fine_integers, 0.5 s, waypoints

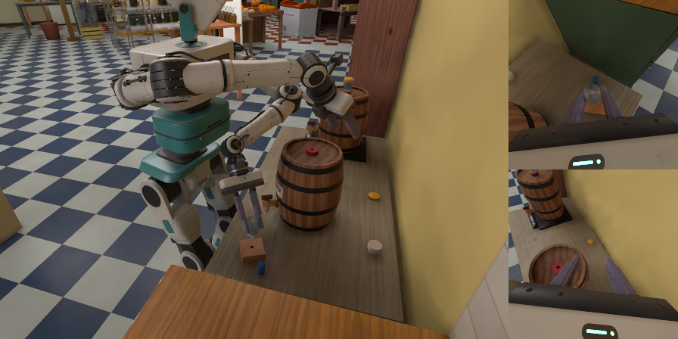R 591 37 402, 23 61 -76, 94 -35 0, 64. L 421 -190 121, 52 -35 -78, -56 -83 0, 35. Base. Camera 799 -785 787, -45 71 -54, 85 53 -1
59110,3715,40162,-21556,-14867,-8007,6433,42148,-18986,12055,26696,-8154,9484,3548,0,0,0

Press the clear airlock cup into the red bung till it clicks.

59110,3730,40173,-21561,-14868,-8002,6433,44448,-10563,28906,26715,-8164,9474,2563,12,22,5
